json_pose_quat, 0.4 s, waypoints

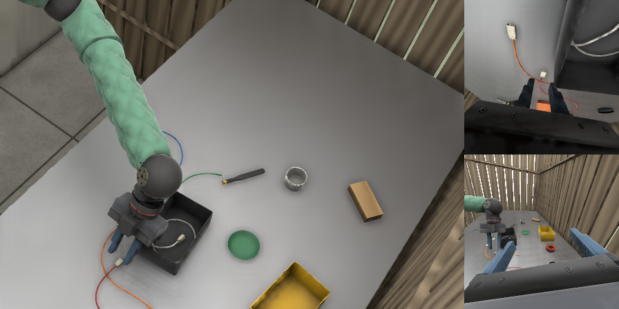R 863 20 244, 28 96 -7, 91 -24 33, 110. L 703 278 43, 0 -49 -87, 100 -1 0, 30. Camera 1108 -235 1405, -23 52 -82, 79 59 16
{"right": {"position": [0.863, 0.020, 0.244], "rotation": [0.311, -0.502, -0.533, -0.606], "gripper": 0.110}, "left": {"position": [0.703, 0.278, 0.043], "rotation": [0.179, 0.687, 0.681, -0.179], "gripper": 0.030}}

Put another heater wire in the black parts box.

{"left": {"position": [0.702, 0.271, 0.016], "rotation": [0.179, 0.687, 0.681, -0.180], "gripper": 0.000}}
